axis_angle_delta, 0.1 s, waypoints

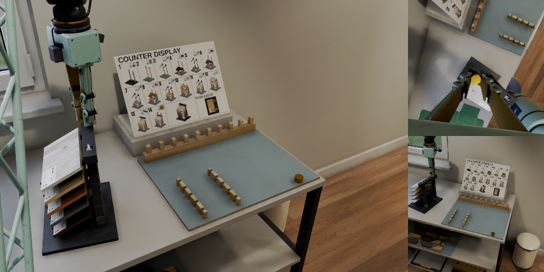R 641 -282 303, 0 1 -100, -97 -23 0, 29. Base. Camera -311 -94 809, 73 -44 -53, -50 -86 2

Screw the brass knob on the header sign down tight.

position: 0.0 0.0 -0.1; rotation: 0.00 0.01 -1.00 29.8; gripper: 1.6
base: 0.0 -0.1 0.0
